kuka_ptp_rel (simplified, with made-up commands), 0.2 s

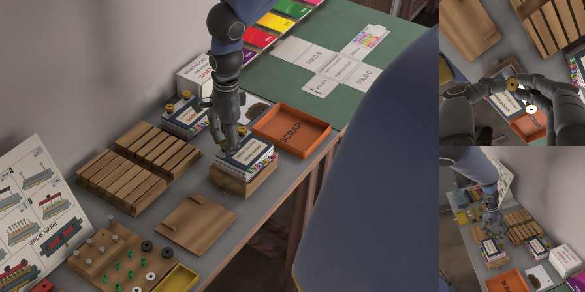R joints 103 21 -131 109 -51 1 -167, 680 -81 919, -1 1 -100, 94 -34 -1, 13, tips 0 -20 159, 15 16 160, -15 16 160. Torso joints 846. Base. Camera -295 657 2028, 59 -44 -67, -59 -81 0

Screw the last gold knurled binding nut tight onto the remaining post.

PTP_REL {A1 -0.33, A2 -0.06, A3 -0.10, A4 -0.20, A5 0.13, A6 -0.23, A7 -0.12}
GRIP(0.0)
